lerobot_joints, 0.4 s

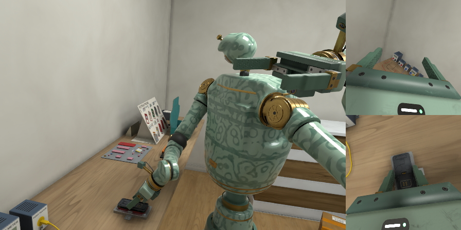R joints 39 -4 -65 75 32 -122 -43, 486 -17 42, 53 -37 -77, -57 -82 0, 50. L joints 9 65 57 127 -132 86 -1, 394 482 594, 100 -3 -7, -2 -99 16, 110. Torso joints 394. Base. Camera 666 784 608, -37 -90 -24, -93 36 6
{"right_j1.pos": 39.4, "right_j2.pos": -3.8, "right_j3.pos": -65.5, "right_j4.pos": 75.4, "right_j5.pos": 32.3, "right_j6.pos": -122.3, "right_j7.pos": -43.3, "right_grip.pos": 45, "left_j1.pos": 9.0, "left_j2.pos": 65.3, "left_j3.pos": 57.5, "left_j4.pos": 126.7, "left_j5.pos": -131.6, "left_j6.pos": 85.6, "left_j7.pos": -0.6, "left_grip.pos": 100, "t1.pos": 393.8, "forward.pos": 0.0, "left.pos": 0.0, "turn_left.pos": 0.0}

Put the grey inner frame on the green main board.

{"right_j1.pos": 39.4, "right_j2.pos": -4.0, "right_j3.pos": -65.5, "right_j4.pos": 75.3, "right_j5.pos": 32.3, "right_j6.pos": -122.4, "right_j7.pos": -43.3, "right_grip.pos": 42, "left_j1.pos": 9.0, "left_j2.pos": 65.3, "left_j3.pos": 57.5, "left_j4.pos": 126.7, "left_j5.pos": -131.6, "left_j6.pos": 85.6, "left_j7.pos": -0.6, "left_grip.pos": 100, "t1.pos": 393.8, "forward.pos": 0.1, "left.pos": 0.1, "turn_left.pos": 0.0}
